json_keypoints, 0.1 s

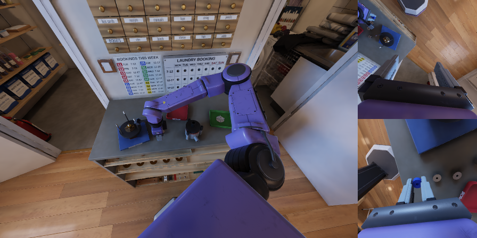R 443 -191 58, -1 0 -100, 87 -50 -1, 22. L 540 171 484, 0 0 -100, 0 100 0, 94. Base. Head -40 50. Camera 109 -50 630, 49 -41 -77, -64 -77 0
{"right": {"points": [443.5, -190.4, 178.4, 424.2, -180.3, 58.6, 460.9, -201.2, 58.3]}, "left": {"points": [539.8, 170.6, 603.8, 539.8, 227.6, 483.8, 539.8, 113.6, 483.8]}, "base": [0.0, 0.0, 0.000], "head": [-0.697, 0.880]}

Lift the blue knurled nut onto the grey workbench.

{"right": {"points": [441.6, -190.1, 144.3, 434.4, -183.5, 24.3, 447.9, -198.3, 24.3]}, "left": {"points": [539.9, 170.9, 603.7, 539.9, 227.9, 483.7, 539.9, 113.9, 483.7]}, "head": [-0.695, 0.880]}
